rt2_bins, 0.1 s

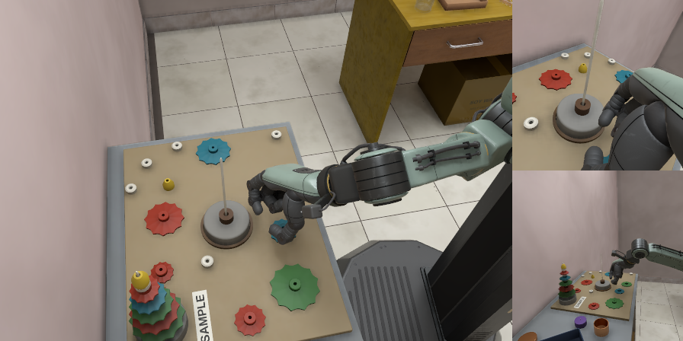R 493 99 78, 34 20 -92, 53 -85 1, 18, tips 22 30 128, 23 81 130, 8 53 89, -14 48 80. Camera 518 529 782, -1 -62 -79, -100 2 0

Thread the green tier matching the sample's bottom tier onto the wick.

0 117 141 125 127 129 126 215 128 128 128 128 128 128 128 128 129 128 128 128
